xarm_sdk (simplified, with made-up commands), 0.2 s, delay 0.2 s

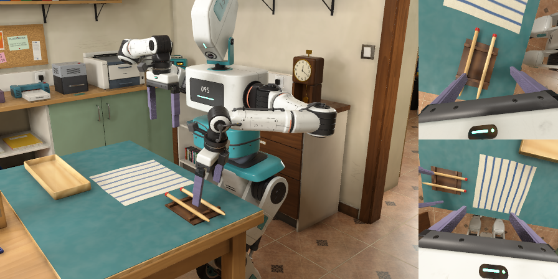R 371 37 1028, 0 0 -100, 0 -100 0, 128. L 399 299 859, -6 -29 -96, -92 -36 16, 128. Base. Camera 1140 1180 1414, -62 -72 -32, -76 65 -1
right.set_servo_cartesian([370.9, 36.8, 1028.2, -180.0, 0.0, 0.0])
right.set_gripper_position(850)
left.set_servo_cartesian([399.1, 299.5, 859.2, 170.4, -14.1, -66.4])
left.set_gripper_position(850)
base.move(0.0, 0.0, 0.0)

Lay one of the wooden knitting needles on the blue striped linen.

right.set_servo_cartesian([371.0, 36.7, 1027.9, -180.0, 0.0, 0.0])
left.set_servo_cartesian([404.0, 279.8, 864.7, 175.9, -8.5, -80.8])
base.move(0.1, 0.0, 0.0)
